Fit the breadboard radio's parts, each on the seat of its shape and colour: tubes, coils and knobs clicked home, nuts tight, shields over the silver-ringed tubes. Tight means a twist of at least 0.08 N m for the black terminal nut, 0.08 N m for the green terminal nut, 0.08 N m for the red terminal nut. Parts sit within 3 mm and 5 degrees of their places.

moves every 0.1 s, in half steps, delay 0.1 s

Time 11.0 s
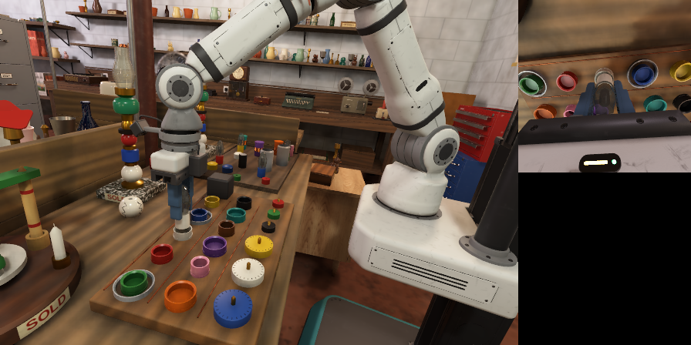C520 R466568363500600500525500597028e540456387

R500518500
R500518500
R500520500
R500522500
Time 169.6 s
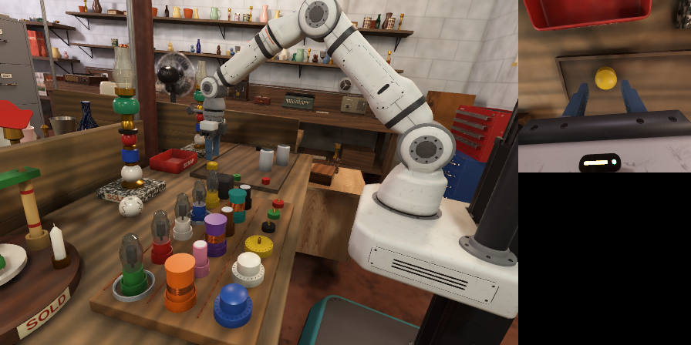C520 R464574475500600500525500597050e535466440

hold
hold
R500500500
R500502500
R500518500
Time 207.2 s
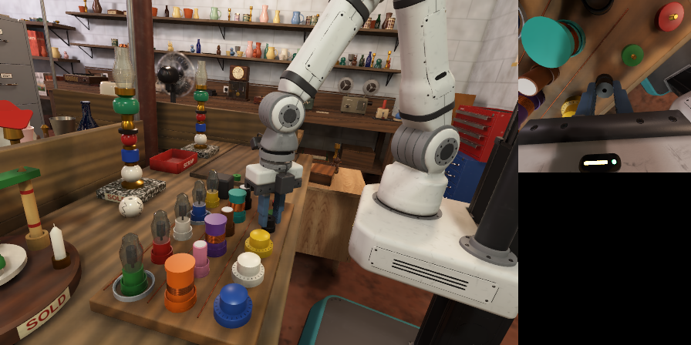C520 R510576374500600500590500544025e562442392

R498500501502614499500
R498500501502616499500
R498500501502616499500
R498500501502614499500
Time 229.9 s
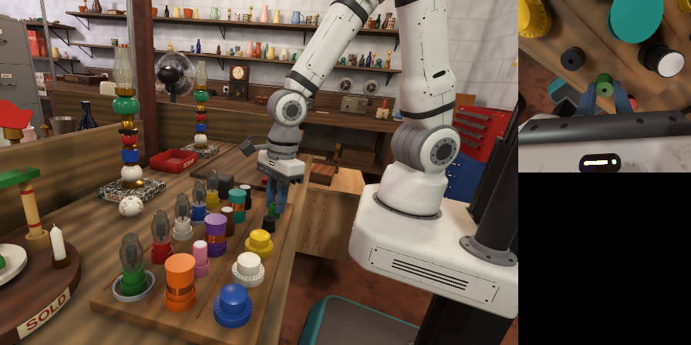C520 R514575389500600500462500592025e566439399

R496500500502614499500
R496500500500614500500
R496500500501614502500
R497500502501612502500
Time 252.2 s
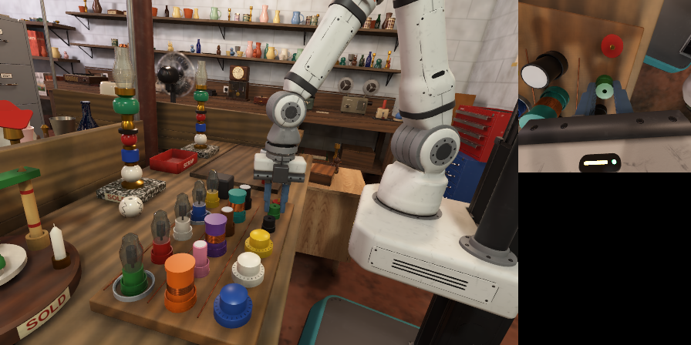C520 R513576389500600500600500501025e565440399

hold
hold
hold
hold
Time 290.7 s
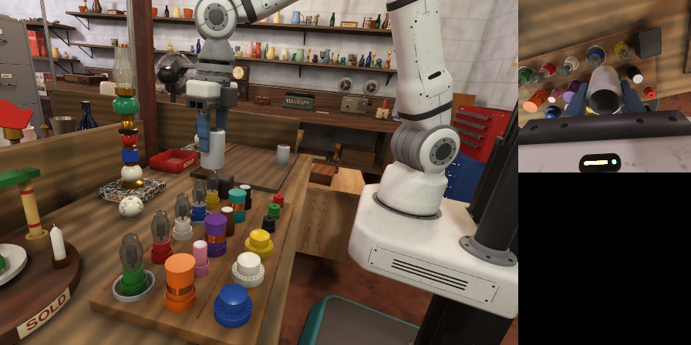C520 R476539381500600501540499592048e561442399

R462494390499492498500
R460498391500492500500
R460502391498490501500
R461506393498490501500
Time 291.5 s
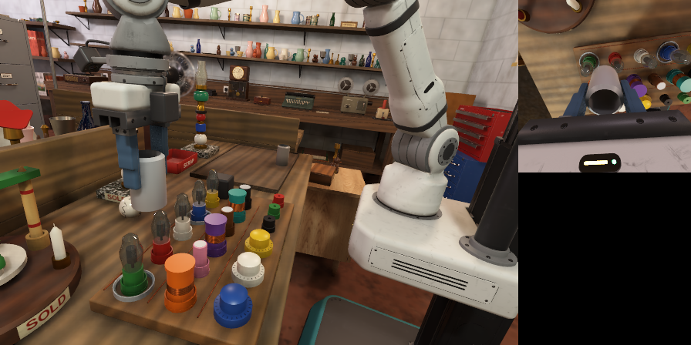C520 R460541335500600500527500596048e542458377

R484520458
R493510481498498501500
hold
hold
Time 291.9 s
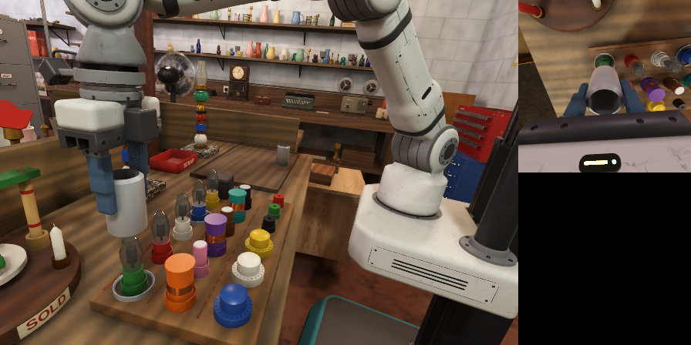C520 R458545328500600500525500597048e537465371

hold
R500518500
R500536500
R500552500
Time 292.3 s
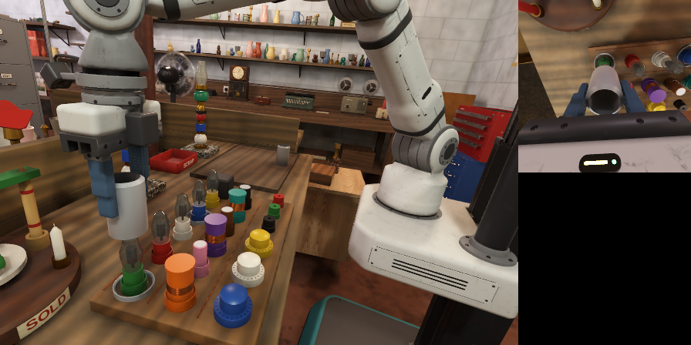C520 R458547328500600500525500597048e537465371

R500558500
R500562500
R500562500
R500558500
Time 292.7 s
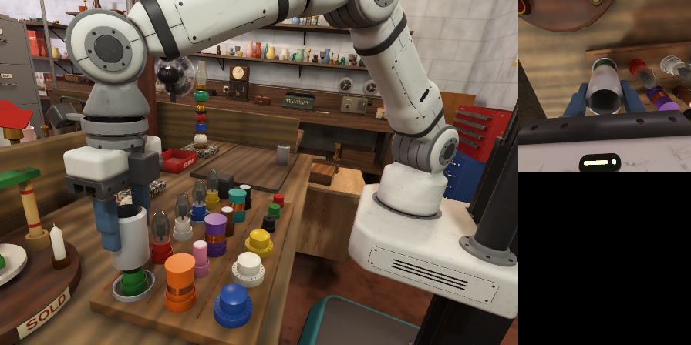C520 R458559328500600500525500597048e535468370

R500548500
R501540502
R500530500
R500516500
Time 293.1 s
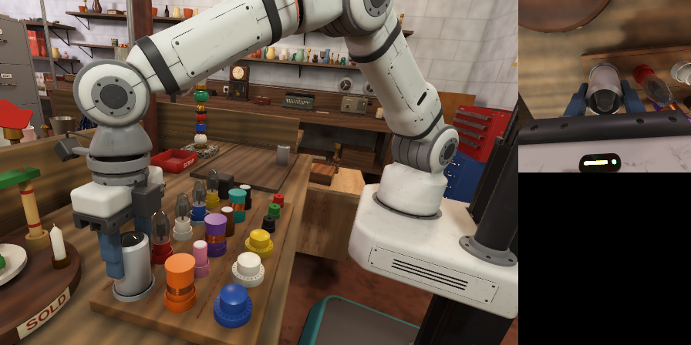C520 R458570328501600500525500597048e532471369

hold
hold
R500502500500500500510
hold
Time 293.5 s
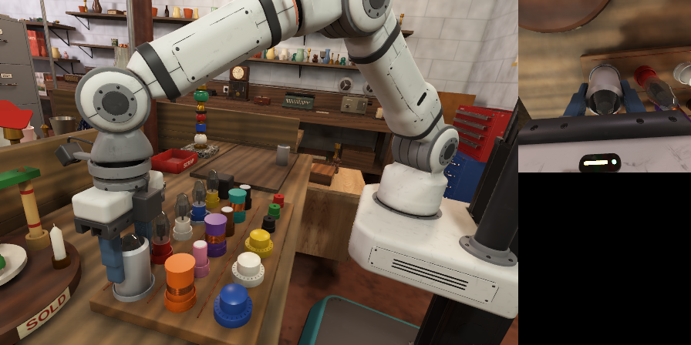C520 R458571328500600500525500597048e532472368

hold
hold
R500488500
R500468500
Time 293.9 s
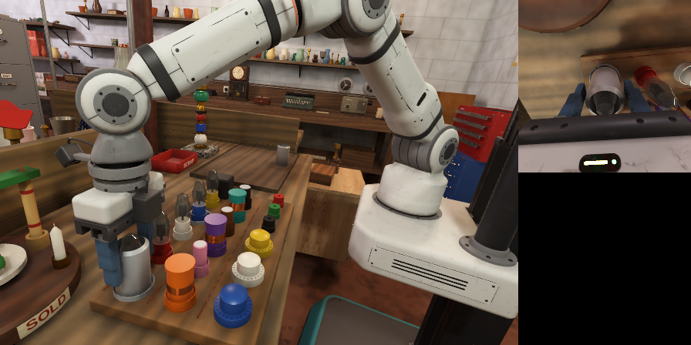C520 R458571328500600500525500597058e532472368

R500446500
R500428500
R502432508500500500503
R509448523
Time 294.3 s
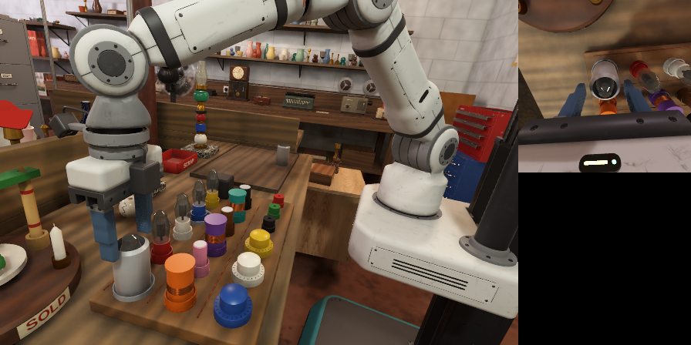C520 R458557328500600500525500597061e535467371

R521468546
R531480575
R539486596
R544492604
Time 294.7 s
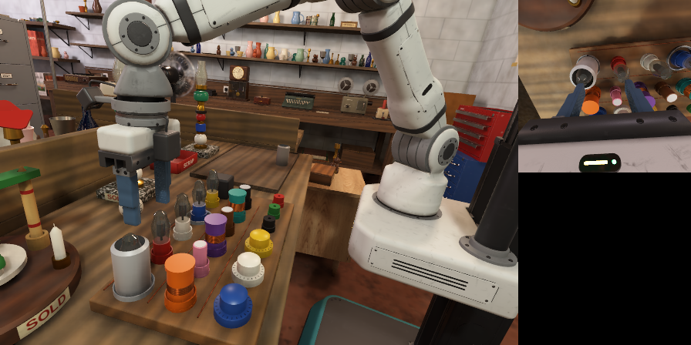C520 R462552340500600500525500597061e540460376

R545496606
R544498607
R544500607
R545502606
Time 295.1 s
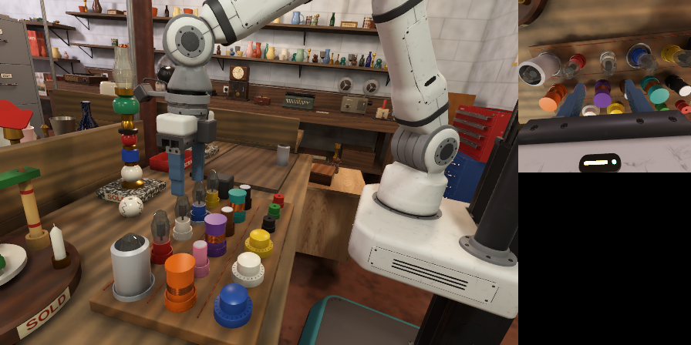C520 R472552362500600499525501597061e549450388

R545502606
R544502607
R544502607
R545502606
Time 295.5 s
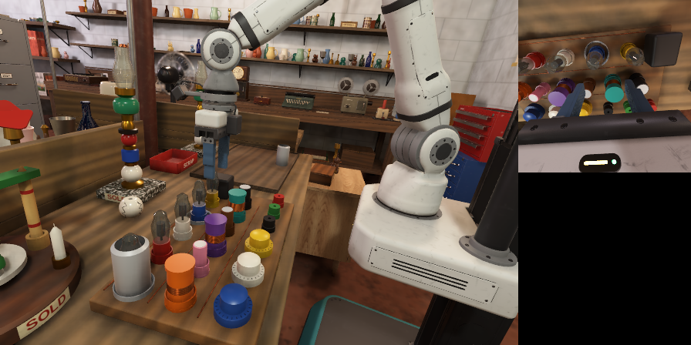C520 R481552385500600499525501597061e557443398

R545502606
R544504607
R544504607
R542502605
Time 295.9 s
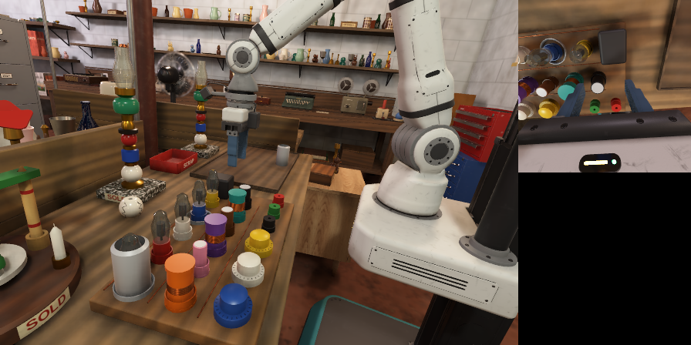C520 R490553408500600499525501597061e565439406

R542502605
R542502605
R544502607
R544502607
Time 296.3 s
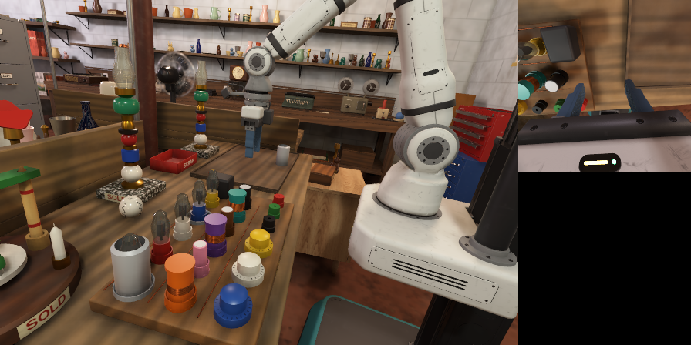C520 R499554430500600500525500597061e571438413

R544504607
R541504606
R541504606
R542504608
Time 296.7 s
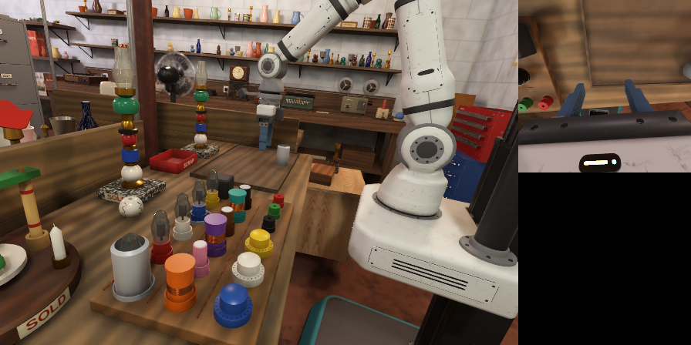C520 R510555456500600500525500597061e574437422

R542506608
R540508609
R540510609
R542510608
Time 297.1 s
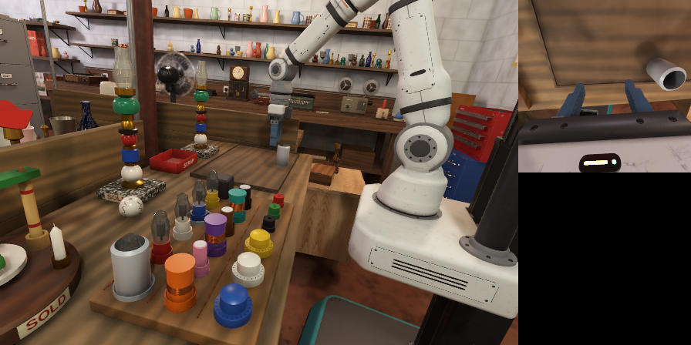C520 R518556476500600500525500597061e575439428

R539512603
R536516595
R529516578
R521512558
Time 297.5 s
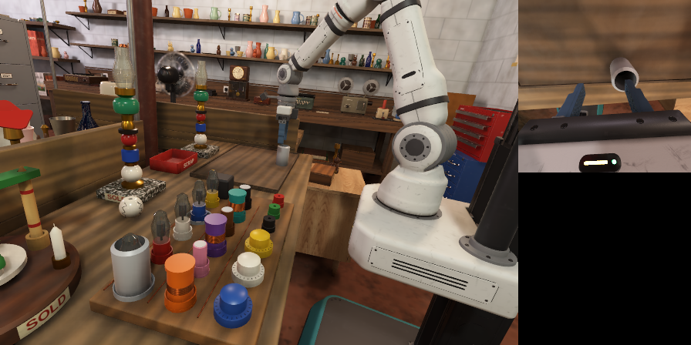C520 R527559497500600500525500597061e574442439

R511508533
R504504514
hold
hold
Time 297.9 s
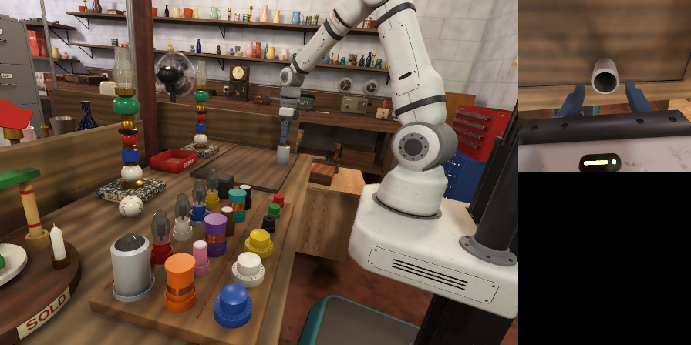C520 R529560503500600500525500597061e574444444

R500514500
R499532503
R499550503498502501500
R501556502
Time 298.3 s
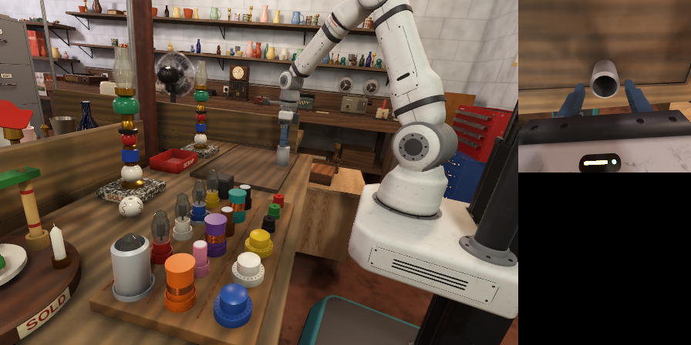C520 R528565503500600500525500597061e572445446

R500548500
R500534500
R500516500
hold
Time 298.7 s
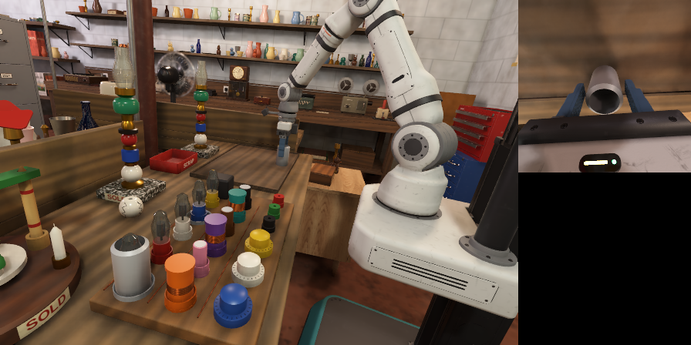C520 R529574503500600500526500597061e569449451

hold
R500498500500500500494
R500500500
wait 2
R500498500500500500494
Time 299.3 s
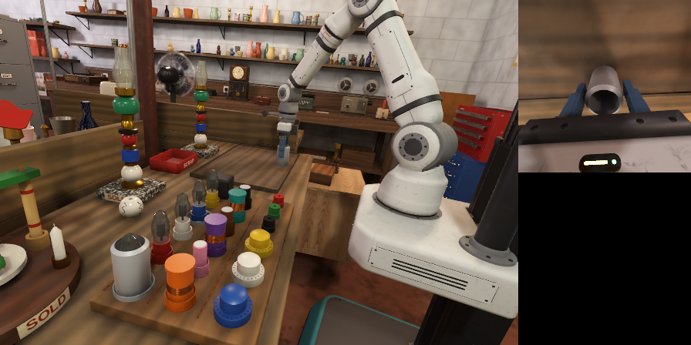C520 R529574503500600500526500597055e569449451

hold
R500500500500500500494
hold
R500500500500500500494
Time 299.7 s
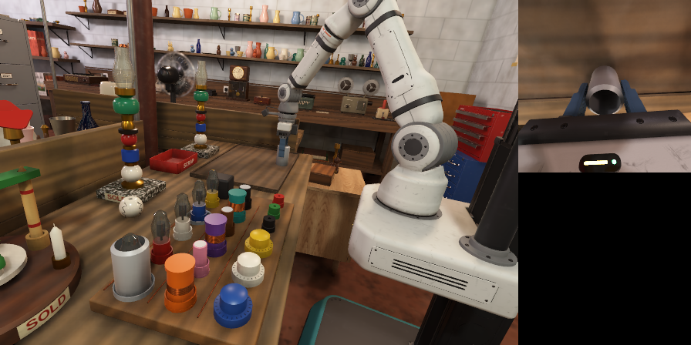C520 R529574503500600500526500597048e569449451

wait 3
R498486497
R496474489
R487468471
R476472449
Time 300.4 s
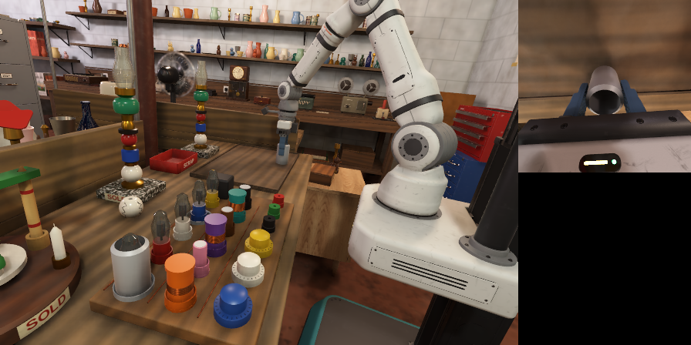C520 R528572502500600500526500597048e570448449

R465470427
R458466411
R457466405
R455468403
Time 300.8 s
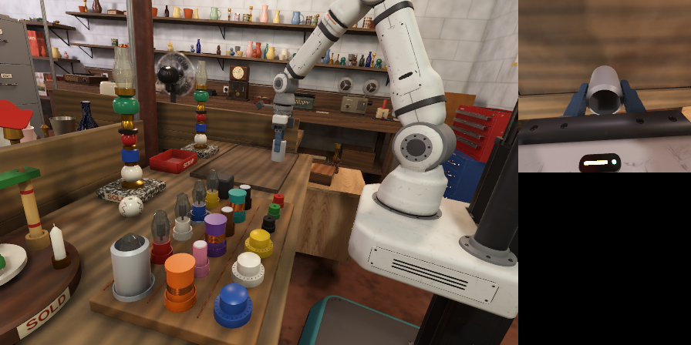C520 R521565488500600500526500597048e570443439

R455468403
R455466403
R455468403500500500500
R454468404
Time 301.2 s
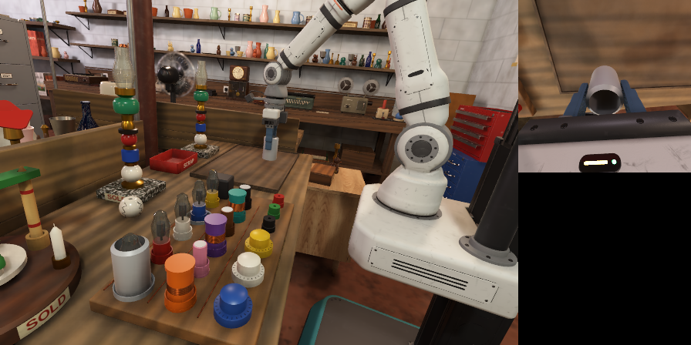C520 R512558467500600500526500597048e572439427

R454468404
R454468404
R454468404
R454468404
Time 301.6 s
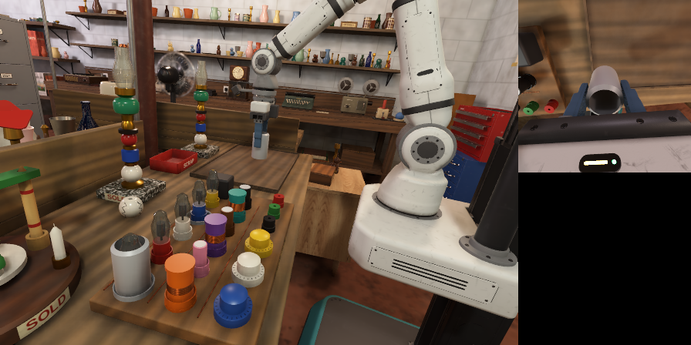C520 R502551447500600501526499597048e572438418

R452470405
R453472402
R453474402
R453476402
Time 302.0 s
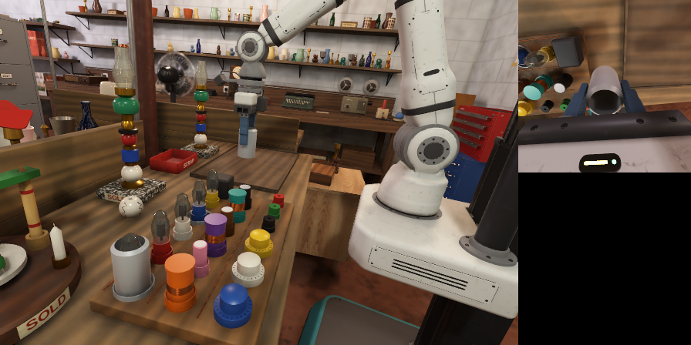C520 R491544423500600501526499597048e570438411

R453482402
R452486401
R452490401
R453496402
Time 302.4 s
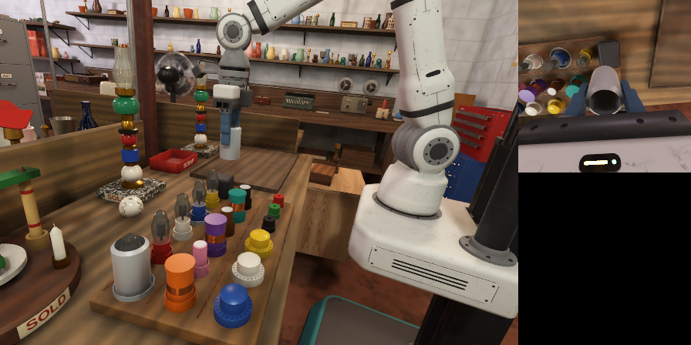C520 R482541405500600500526499597048e566439406

R455506410
R460514419
R471518440
R482516462
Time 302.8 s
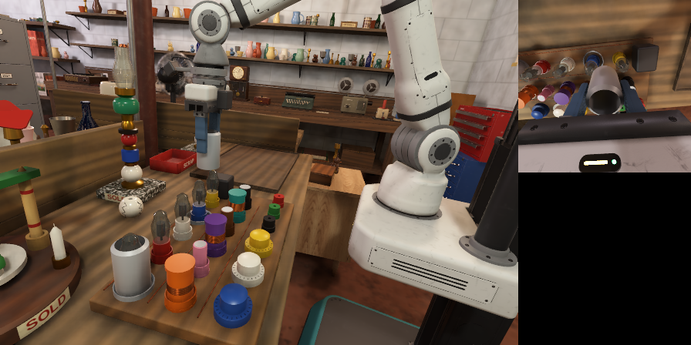C520 R473542386500600500526500597048e557443399

R492508484
hold
hold
hold
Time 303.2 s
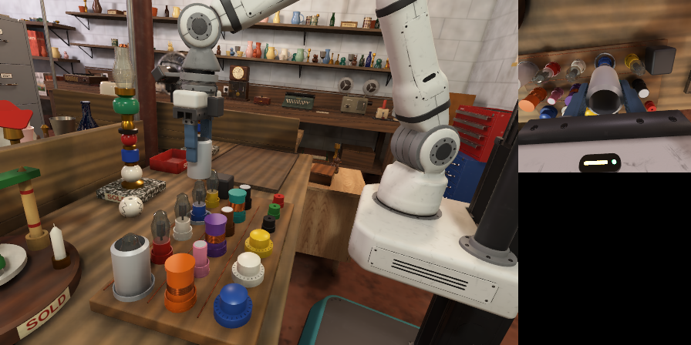C520 R471544380500600500526500597048e554445397

R498518501
R498538501
R498554501
R500558500
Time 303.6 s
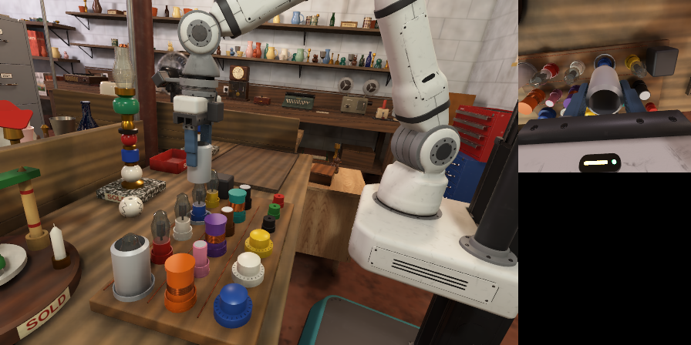C520 R471548381500600500526500597048e552446397

R500560500
R500560500
R500556500
R501552502
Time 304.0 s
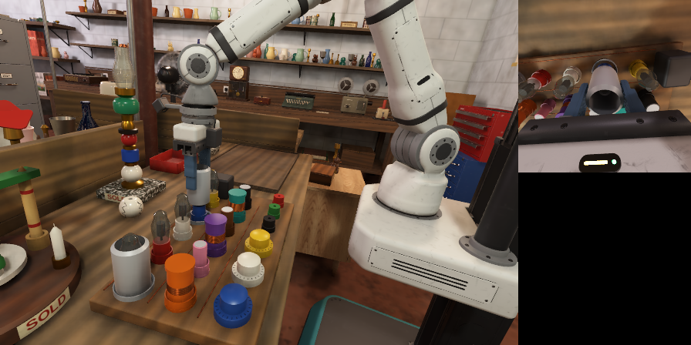C520 R470561381500600500526500597048e547450396

R500542500
R500530500
R500516500
hold
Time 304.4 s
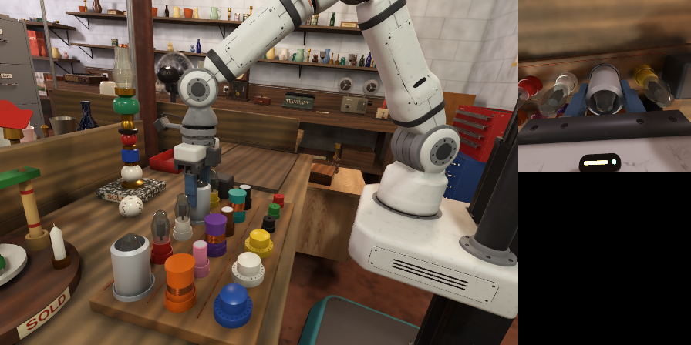C520 R471570381500600500526500597048e543453395

R500502500
hold
R500502500500498500510
hold
R500502500500500500500
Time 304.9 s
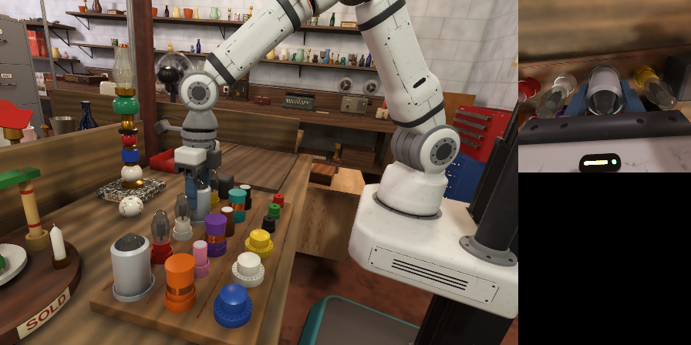C520 R471570381500600500525500597050e542453395

R500498500
R500494500
R500478500
R500460500
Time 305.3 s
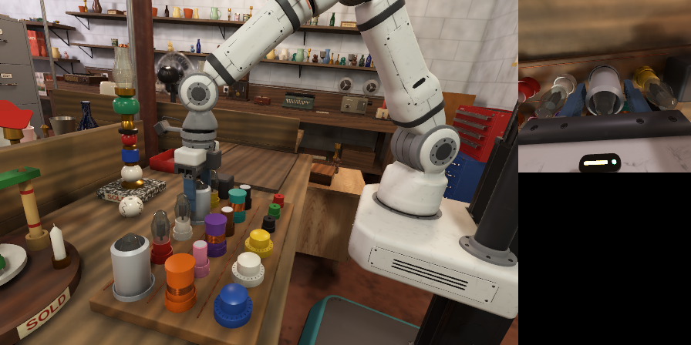C520 R471570381500600500525500597058e542453395

R500436500
R502422499500500500522
R517422494
R538430489
